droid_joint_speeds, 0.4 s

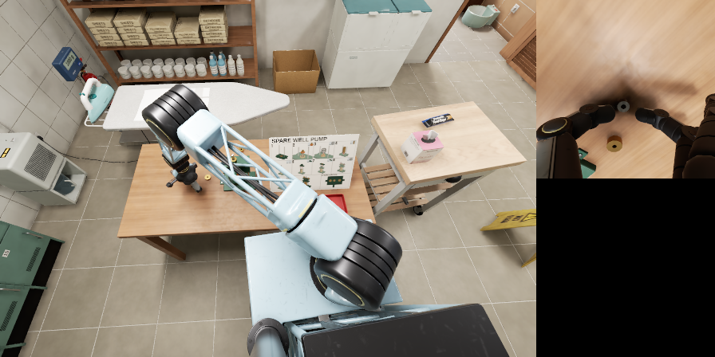R joints -45 73 -3 81 7 22 0, 620 507 825, 6 4 -100, 79 60 8, 30, tips 0 -28 158, 30 125 157, 0 25 160, -30 123 158. Torso joints 748. Base. Camera 6 194 1881, 49 -7 -87, -15 -99 0

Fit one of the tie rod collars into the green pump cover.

[0.01, 0.07, 0.00, -0.05, 0.00, -0.02, 0.00, 0.83, 0.000, 0.007, -0.001, 0.000, 0.000, 0.000, 0.000, -0.007, 0.003, 0.000, 0.000, 0.000, 0.000, 0.000, 0.000, 0.000]
